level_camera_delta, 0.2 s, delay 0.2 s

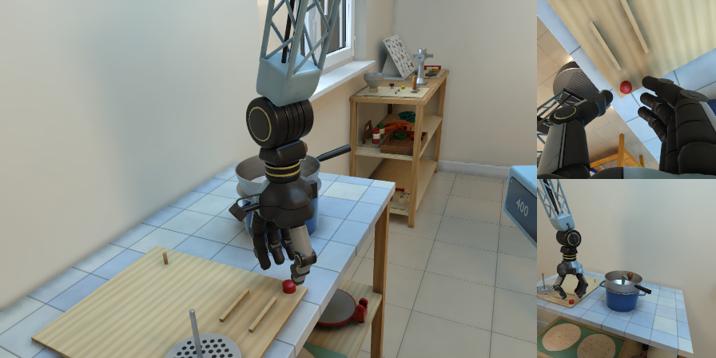R 5 450 648, 0 100 0, -46 -1 89, 46, tips 0 -35 176, 30 34 178, 0 34 178, -30 33 178. Camera 520, -3 39 92, 100 7 0

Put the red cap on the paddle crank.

R499514499500500500494t500505499i500497499m500497499r500497499
